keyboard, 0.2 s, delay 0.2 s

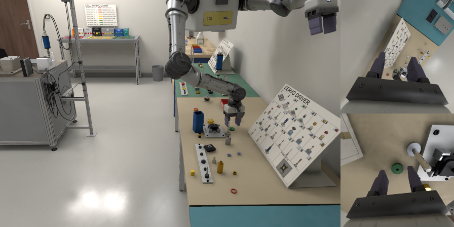R 331 594 1151, 0 100 0, -97 0 -23, 48. L 523 95 881, 16 93 -32, -92 2 -40, 55. Base. Camera 633, 0 42 91, 100 0 0

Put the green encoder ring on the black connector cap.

R> a1 f3
